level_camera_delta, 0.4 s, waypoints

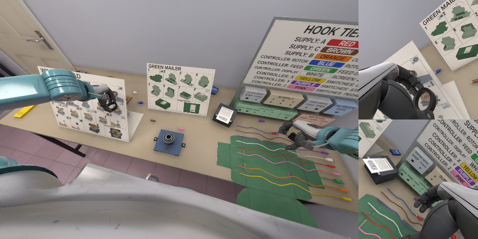R 435 445 216, 0 100 0, 24 0 97, 57, tips 15 11 124, 24 83 125, 6 83 125. L -311 406 365, 0 100 0, 13 0 -99, 42, tips 16 -19 124, 24 -77 125, 6 -76 125. Base. Head 14 55. Camera 667, 0 82 58, 100 0 0

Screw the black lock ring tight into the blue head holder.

R500500500500500500501t500500500i500501500m500501500 L580516496500501500485t501488498i499507499m500505499 B500500500
